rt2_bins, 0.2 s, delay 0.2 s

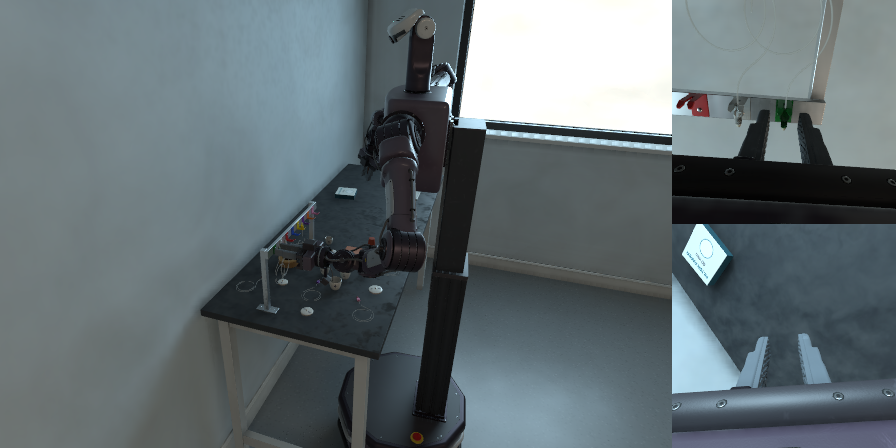R 282 -482 219, 24 -29 -93, -78 52 -36, 28. L 404 234 215, 100 -7 0, 7 100 1, 28. Base. Camera -54 1323 885, 23 -87 -44, -97 -26 1

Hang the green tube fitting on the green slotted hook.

0 128 128 128 128 128 128 189 98 130 131 128 128 128 189 128 128 128
